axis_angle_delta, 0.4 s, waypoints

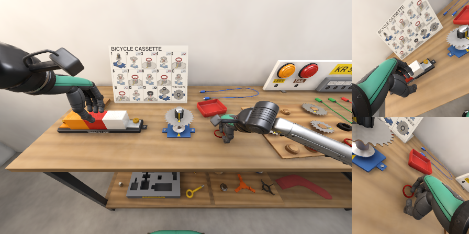R 469 -194 890, -1 -1 -100, 100 1 -1, 10, tips 18 29 106, 18 65 107, 7 43 74, -10 40 65, -22 39 60. L 415 234 1057, 2 1 -100, -100 0 -2, 26, tips 15 -26 124, 21 -68 125, 4 -67 125, -12 -68 122, -28 -70 109. Base. Head 0 33. Camera 157 0 1275, 75 0 -67, 0 -100 0

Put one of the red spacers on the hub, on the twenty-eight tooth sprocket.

right position: 0.4 0.1 0.2; gripper: 1.9; thumb: -0.1 -0.8 0.1; index: -0.1 0.8 0.0; middle: 0.0 0.1 0.0; ring: 0.0 0.0 0.0; little: 0.0 0.0 0.0
left position: 0.0 0.0 0.0; gripper: 2.6; thumb: 0.0 0.0 0.0; index: 0.0 0.0 0.0; middle: 0.0 0.1 0.0; ring: 0.0 0.0 0.0; little: 0.0 0.0 0.0
